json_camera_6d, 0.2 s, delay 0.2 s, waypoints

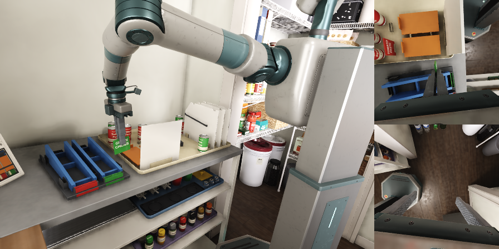R 800 28 1293, -10 95 29, 92 -3 40, 128. L -264 67 850, -2 93 37, 71 27 -65, 4. Base. Camera 467, 10 -95 -29
{"right": {"position": [0.800, 0.028, 1.293], "rotation": [-0.389, -0.303, 0.870, 0.916, -0.028, 0.400], "gripper": 0.128}, "left": {"position": [-0.264, 0.067, 0.850], "rotation": [0.703, -0.252, 0.666, 0.711, 0.269, -0.649], "gripper": 0.004}, "base": [0.000, 0.000, 0.000]}

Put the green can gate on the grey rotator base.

{"right": {"position": [0.799, 0.028, 1.293], "rotation": [-0.389, -0.303, 0.870, 0.916, -0.027, 0.400], "gripper": 0.128}, "left": {"position": [-0.274, 0.118, 0.767], "rotation": [0.714, -0.217, 0.666, 0.699, 0.274, -0.660], "gripper": 0.000}, "base": [0.000, 0.000, 0.000]}
